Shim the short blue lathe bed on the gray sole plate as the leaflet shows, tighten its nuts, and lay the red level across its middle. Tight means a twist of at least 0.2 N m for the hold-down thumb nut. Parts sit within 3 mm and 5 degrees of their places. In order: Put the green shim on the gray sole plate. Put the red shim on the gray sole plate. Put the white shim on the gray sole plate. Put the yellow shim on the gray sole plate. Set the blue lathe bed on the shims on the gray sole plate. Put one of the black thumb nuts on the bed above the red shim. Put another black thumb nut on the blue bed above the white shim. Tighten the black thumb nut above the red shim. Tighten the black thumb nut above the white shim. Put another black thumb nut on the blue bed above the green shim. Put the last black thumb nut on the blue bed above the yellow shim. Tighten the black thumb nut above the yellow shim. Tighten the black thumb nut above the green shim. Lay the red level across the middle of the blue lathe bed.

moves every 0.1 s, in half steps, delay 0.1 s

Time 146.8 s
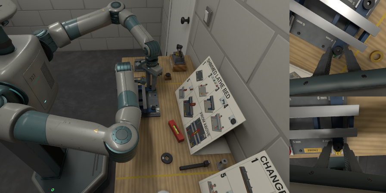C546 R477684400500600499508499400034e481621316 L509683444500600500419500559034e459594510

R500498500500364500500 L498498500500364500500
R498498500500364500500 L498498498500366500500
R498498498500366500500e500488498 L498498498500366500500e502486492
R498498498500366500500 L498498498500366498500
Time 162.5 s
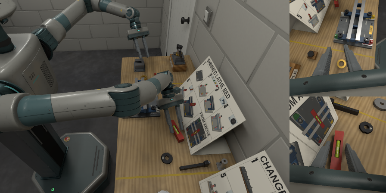C546 R540688368524572435406500466044e482606345 L500650475527574438408500461035e405595554

hold
hold
hold
R496498498500500500460
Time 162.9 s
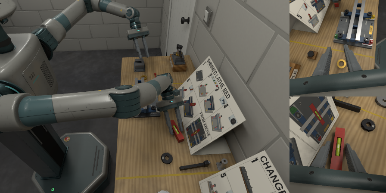C546 R540690368524572435406500466044e482607346 L500650475527574438408500461035e405595554

R496498498500500500460
R498498498500500500470
hold
R498496498
R496480498
R494458502500498500500
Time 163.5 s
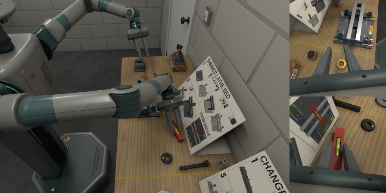C546 R540690368524572435406500465028e482607345 L500650475527574438408500461035e405595554

R490424508500490498500
R483400519500480498500 L496496498
R469390535500466498500
R456396552500454500500
